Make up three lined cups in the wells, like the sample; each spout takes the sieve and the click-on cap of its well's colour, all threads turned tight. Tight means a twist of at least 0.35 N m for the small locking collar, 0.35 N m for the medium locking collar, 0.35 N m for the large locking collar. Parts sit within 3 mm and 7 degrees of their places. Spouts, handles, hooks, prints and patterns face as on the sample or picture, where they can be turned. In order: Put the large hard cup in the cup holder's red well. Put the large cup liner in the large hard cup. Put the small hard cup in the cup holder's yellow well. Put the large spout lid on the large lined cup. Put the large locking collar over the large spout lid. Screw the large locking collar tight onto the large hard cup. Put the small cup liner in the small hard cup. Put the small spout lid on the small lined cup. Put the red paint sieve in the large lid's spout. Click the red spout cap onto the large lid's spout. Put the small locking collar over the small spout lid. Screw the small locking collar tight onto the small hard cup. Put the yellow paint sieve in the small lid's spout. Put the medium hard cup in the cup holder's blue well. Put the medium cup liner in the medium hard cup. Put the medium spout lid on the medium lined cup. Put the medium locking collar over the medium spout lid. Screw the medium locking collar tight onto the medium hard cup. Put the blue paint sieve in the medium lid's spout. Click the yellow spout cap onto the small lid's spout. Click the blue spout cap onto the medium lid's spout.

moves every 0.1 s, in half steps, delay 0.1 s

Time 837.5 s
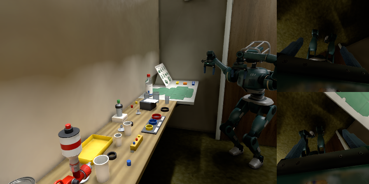C516 R684592715500600500459500591110e715552781 L726590645500600501458499591110e778549593

hold
R500496500 L500496500
R500486500e500486500 L500486500e500486500
R500472500e500470500 L500472500e500470500
R500460500e500460500 L500458500e500460500
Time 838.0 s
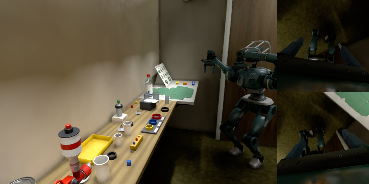C516 R684589715500600500459500591110e715551781 L726588645500600501458499591110e778548593

R500450500e501456497 L500450500e501458502
R500450500e501456497 L500450500e501456502
R500456500e500458500 L500458500e500458500
R500460500e498460501 L500460500e500458500
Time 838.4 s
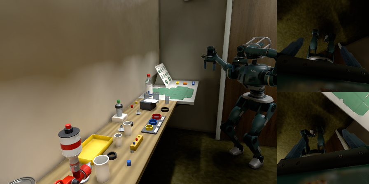C516 R684579715500600500459500591110e715542781 L726578645500600501458499591110e778539593

R500458500e500458500 L500458500e500458500
R500460500e500458500 L500458500e500460500
R500460500e500460500 L500462500e500460500
R500462500e500462500 L500462500e500460500
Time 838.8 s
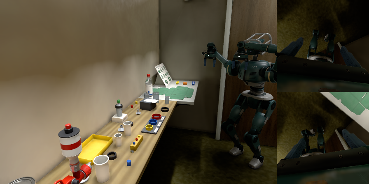C516 R684570715500600500459500591110e715533781 L726568645500600501458499591110e778529593

R500462500e500460500 L500462500e500460500
R500462500e500460500 L500460500e500460500
R500464500e499462503 L500464500e499462498
R500472500e497464504 L500472500e498464496
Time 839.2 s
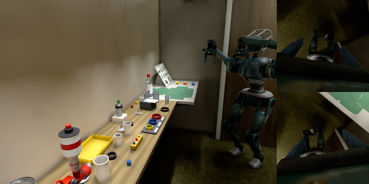C516 R684561715500600500459500591110e715524781 L726560645500600501458499591110e778521593

R500486500e499478503 L500486500e499478498
hold
hold
hold
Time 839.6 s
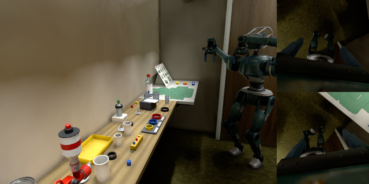C516 R684559715500600500459500591110e715519781 L726558645500600501458500591110e777516593

hold
R500498500
B501501500
B502502499
B504504498
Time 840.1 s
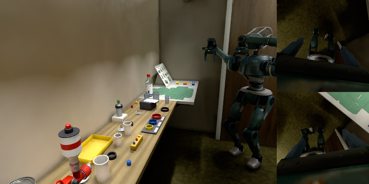C516 R684559714500600500459500591110e715519781 L726557645500600501458500591110e777516593

B507506496
B509508495
B511509495
B513511494
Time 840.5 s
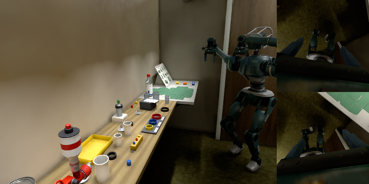C516 R682559712500600500460500592110e714519778 L723557642500600501459499591110e775516590

B515513492
B517515491
B519517491
B521519490
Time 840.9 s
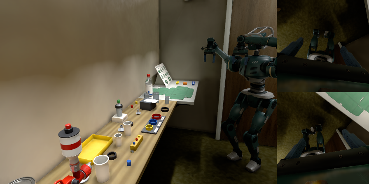C516 R679559706500600500462500593110e712519773 L718557636500600501461499592110e769516583

B523520489
B525521488
B527523486
B529525485
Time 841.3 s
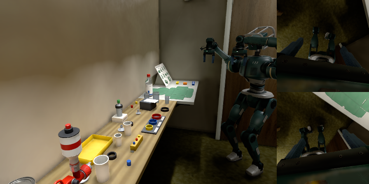C516 R673559698500600500466500594110e709519763 L710557626500600501465500594110e760516572

B530526485
B531527485
B533529484
B535530483
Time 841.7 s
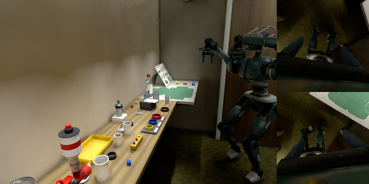C516 R666559688500600500470500595110e705519752 L700557614500600501469500595110e747516558

B536531482
B537532481
B539534481
B540534480
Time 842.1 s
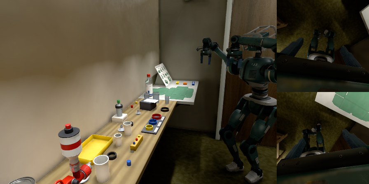C516 R657559676500600500475500597110e700519738 L686557600500600501474500597110e730516542

B541535480
B542536479
B544537479
B544537478
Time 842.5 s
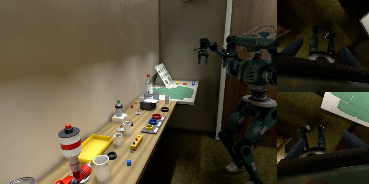C516 R645559663500600500481500598110e692519722 L670557586500600501481500598110e711516525

B544538478
B545539478
B546539478
B546539477
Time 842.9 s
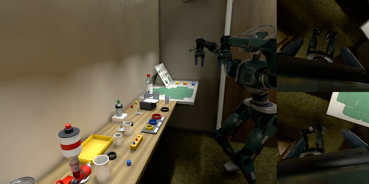C516 R632558650500600500488500599110e683519706 L652557572500600501487500599110e688516508

B546540477
B547540477
B547540477
B547539477
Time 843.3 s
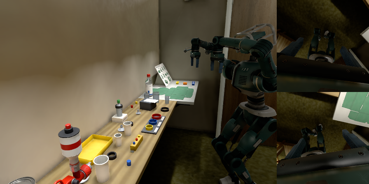C516 R617558638500600500495500600110e672519690 L631557558500600501494499600110e664516492

B546539477
B546540477
B546539478
B546539478
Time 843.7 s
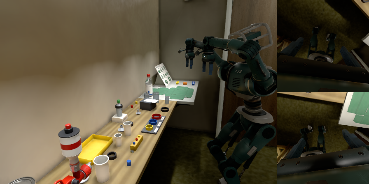C516 R602559627500600500502500600110e660519675 L610557546500600501501499600110e638516478

B545538478
B544538478
B544537478
B543537479
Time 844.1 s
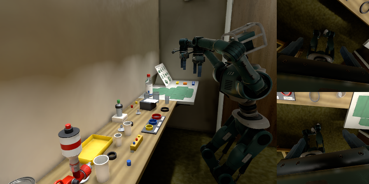C516 R587559617500600500509500600110e648519661 L589557535500600500508499600110e612516466

B542536479
B541535480
B540535480
B539534481
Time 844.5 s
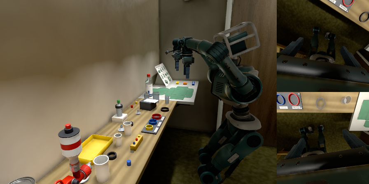C516 R571558608500600500515500599110e635519649 L569557527501600500514499599110e587516456

B537532481
B536531482
B535530483
B533528484
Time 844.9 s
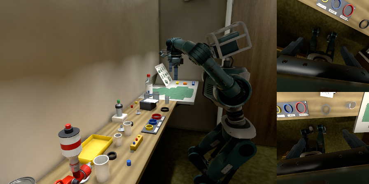C516 R558559602500600500521500598110e623519638 L551557521501600500520499598110e564516449

B532527484
B530526485
B528525486
B526523487
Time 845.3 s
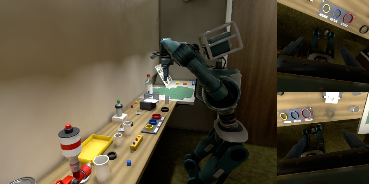C516 R546559597500600500525500597110e613519630 L535557516501600500524499597110e545516444

B525521488
B523520489
B521519489
B519517490
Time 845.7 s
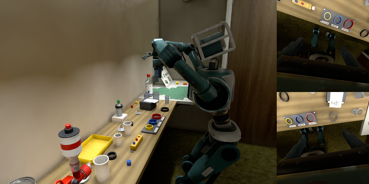C516 R536559593500600500529500596110e604519624 L522557513501600500528499596110e529516440

B517515492
B515513493
B513511493
B511509494
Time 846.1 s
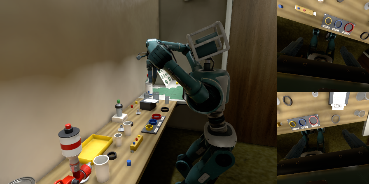C516 R530559591500600500531500595110e598519620 L514557511501600500530499595110e518516438

B509508496
B507506497
B504504498
B502502499
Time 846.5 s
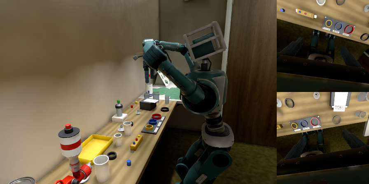C516 R526559590500600500532500595110e595519617 L510557511501600500531499595110e512516437

hold
hold
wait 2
R497502495498502501500
R495504487492504502500
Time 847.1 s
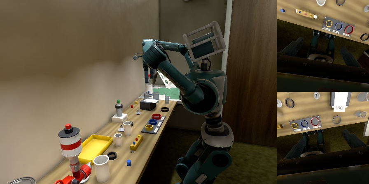C516 R526559590500600500533500595110e594519617 L509557511501600500531499595110e512516437

R492506477486508503500
R488508468481512503500
R484510457476514506500
R481508447469518505500
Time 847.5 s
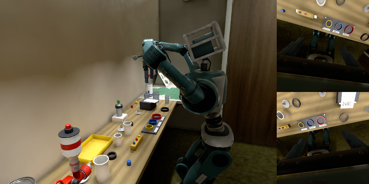C516 R524560584497599489539512591110e593520618 L509557511501600500531499595110e512516437

R479504439463524504500e497508506
R477500431458528502500e497508506
R477492424452532499500e496514509
R474484421445538495500
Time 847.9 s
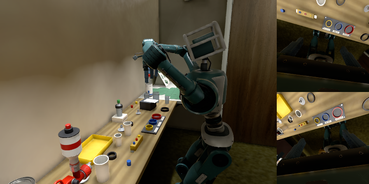C516 R519561570490592462554537576110e592523620 L509557511501600500531499595110e512516437

R471474420440542489500
R468464422434546483500
R462452429429550477500
R459442440424554468500
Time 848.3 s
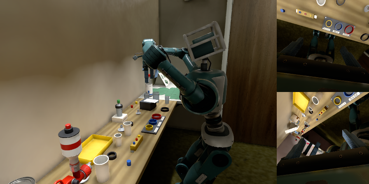C516 R512554553479568430577555531110e591527622 L509557511501600500531499595110e512516437

R454434456419554459500
R447432474416556452500
R440434493412558445500
R433442515408556438500
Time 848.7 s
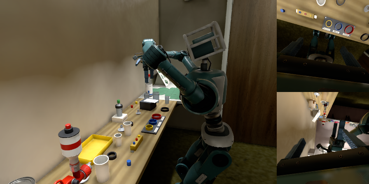C516 R501540545460528413591526467110e590533626 L509557511501600500531499595110e512516437

R429456538407554432500
R425474558404554426500
R429498574401554424500
R432526589399554420500
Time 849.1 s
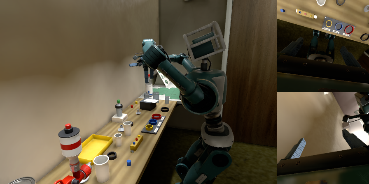C516 R486533554431497427563447443110e590539628 L509557511501600500531499595110e512516437

R442552595400554419500
R454578597403554420500
R472598596407556423500e507528510
R489610599412560424500e511522508
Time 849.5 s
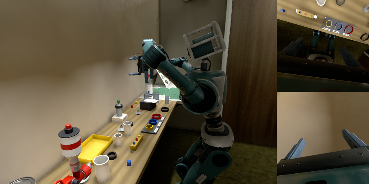C516 R474546575407505463497400493110e591547631 L509557511501600500531499595110e512516437

R507614594419562430500
R524612587429562434500
R541608582437562436500
R555600573446562441500e510520506
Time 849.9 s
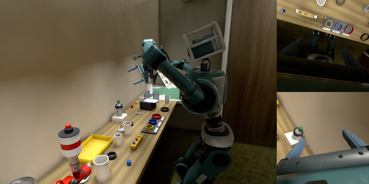C516 R478571595409542494463428558110e593552633 L509557511501600500531499595110e512516437

R567592562452560444500
R576580553457556446500
R582568543463554447500
R582556535467552452500e508512502
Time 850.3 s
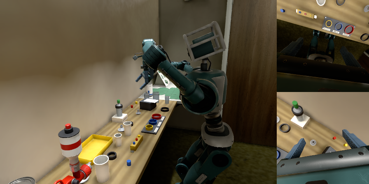C516 R493590607435576507475470592110e596555634 L509557511501600500531499595110e512516437

R581544529474546455500e508512502
R581534525477542458500e510508502
R578524519481538460500e510506502
R571516514486534465500e508510502
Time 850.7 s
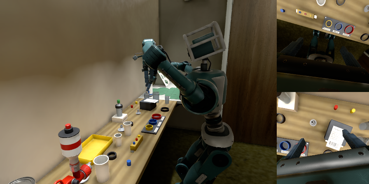C516 R511599613466594507503493600110e599557635 L509557511501600500531499595110e512516437

R565510511488530468500
R558506510489526472500
R548502506492520477500
R539500504494516480500
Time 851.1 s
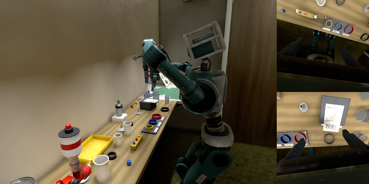C516 R525601615489599503524500597110e601559635 L509557511501600500531499595110e512516437

R530500502494512485500
R522500502496508488500
R513500502499504494500
hold
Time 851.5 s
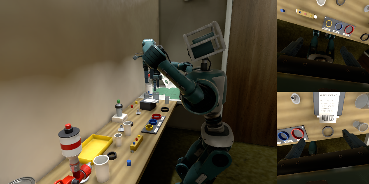C516 R531601615500600500531500595110e602559635 L509557511501600500531499595110e512516437

hold
hold
R500502509 L495504491
R501502522 L488508482
R502504542 L476514463500498500500
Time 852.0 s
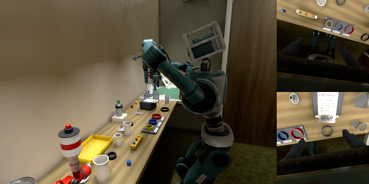C516 R531601617500600500531500595110e602559635 L509558509501600500531499595110e511516436

R502508560500500500471 L465522446500496500500
R504510580 L455528429500496500500e497532436
R504510593 L448532419500494500472e503536428
R506512601 L445532414500494500500e504542427
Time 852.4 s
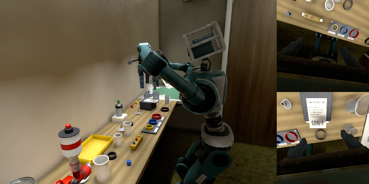C516 R532603631500600500532500595097e605561635 L500563497501600501529499596109e510522426

R505512604 L445534414500494500500e506544431
R504516602502502499500 L445534414498494501500e509544436
R504522602 L445534414498494501500e512544442
R503532596 L443534415500494500500e515544447
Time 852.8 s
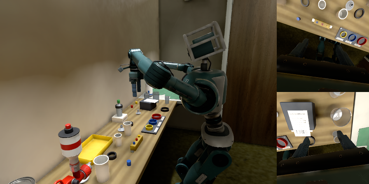C516 R533606654501600500532500595081e605562635 L488571478500600501524499597082e512531410

R504542588 L443534415500494500500e517542450
R503550564 L445534414498494501500
R501554540 L445532414498494501500
R499544519 L444534412500492500500
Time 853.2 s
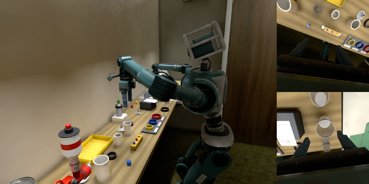C516 R535615670501600500532500595081e601563635 L476578459501600501520499598082e515541399

R498528505500500500500 L443534415500492500500
R497512499 L443534415498494501500
R498504501 L443536415498494501500e513522482
R500500500 L446540415498494501500e512518484
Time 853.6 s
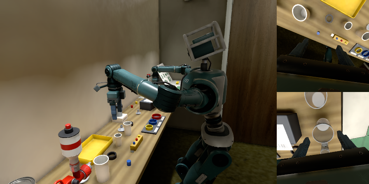C516 R535621672501600500532500595081e600565635 L464586440501600501515499599082e518549393

L448544419499494503500e506516490
L449554425499494503500
L453566430500494500500
L461578439500494500500
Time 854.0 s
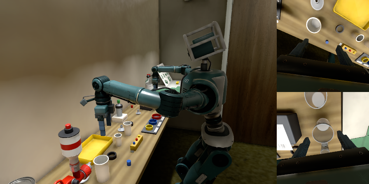C516 R535621672501600500532500595081e600565635 L453597422501600501510499599082e519553390

L467584452498494501500
L479582468498494501500
L487572484
L494552494
